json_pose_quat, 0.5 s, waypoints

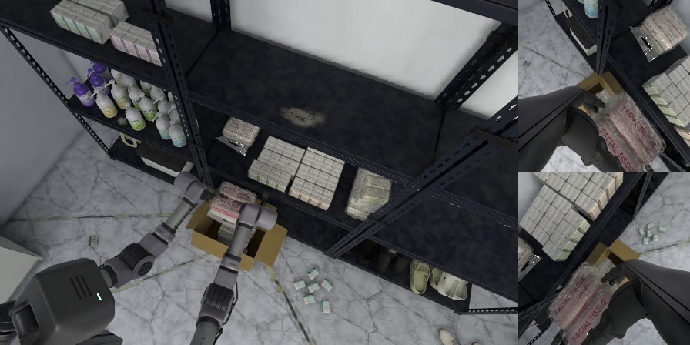R 675 -92 894, 13 87 -48, 21 -50 -84, 96, tips 15 -12 123, 25 99 126, 5 106 125, -11 40 66, -27 37 59. L 676 25 890, 15 -79 -60, -19 -62 76, 96, tips 15 12 123, 26 -106 124, 5 -107 125, -11 -40 66, -27 -38 59. Base. Camera 293 -283 2152, 40 14 -91, 41 -91 3
{"right": {"position": [0.675, -0.092, 0.894], "rotation": [0.496, -0.859, -0.062, -0.109], "gripper": 0.096, "thumb": [0.015, -0.012, 0.123], "index": [0.025, 0.099, 0.126], "middle": [0.005, 0.106, 0.125], "ring": [-0.011, 0.040, 0.066], "little": [-0.027, 0.037, 0.059]}, "left": {"position": [0.676, 0.025, 0.890], "rotation": [0.435, 0.892, -0.054, 0.112], "gripper": 0.096, "thumb": [0.015, 0.012, 0.123], "index": [0.026, -0.106, 0.124], "middle": [0.005, -0.107, 0.125], "ring": [-0.011, -0.040, 0.066], "little": [-0.027, -0.038, 0.059]}, "base": [0.000, 0.000, 0.000]}

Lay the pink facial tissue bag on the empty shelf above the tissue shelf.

{"right": {"position": [0.697, -0.090, 0.968], "rotation": [0.504, -0.855, -0.062, -0.109], "gripper": 0.085, "index": [0.024, 0.092, 0.128], "middle": [0.005, 0.103, 0.127], "ring": [-0.011, 0.040, 0.067], "little": [-0.027, 0.038, 0.059]}, "left": {"position": [0.699, 0.019, 0.964], "rotation": [0.441, 0.888, -0.056, 0.113], "gripper": 0.088, "index": [0.025, -0.098, 0.126], "middle": [0.005, -0.098, 0.127]}}
